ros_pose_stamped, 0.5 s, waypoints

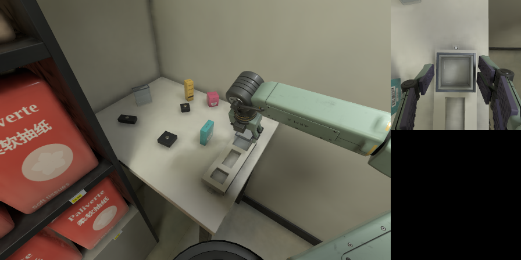R 712 -6 85, 42 -13 -90, -30 -95 0, 65. Base. Head 18 45. Camera 234 25 531, 68 22 -70, 31 -95 0
pose: {position: {x: 0.7122, y: -0.0055, z: 0.0847}, orientation: {x: 0.963, y: -0.146, z: 0.223, w: 0.036}}
gripper: {position: 0.0647}
base: {forward: 0.0000, left: 0.0000, turn_left: 0.000}
head: {pan: 0.318, tilt: 0.777}

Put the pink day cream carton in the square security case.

pose: {position: {x: 0.7714, y: 0.0526, z: 0.1249}, orientation: {x: 0.977, y: -0.038, z: 0.209, w: 0.009}}
head: {pan: 0.319, tilt: 0.776}
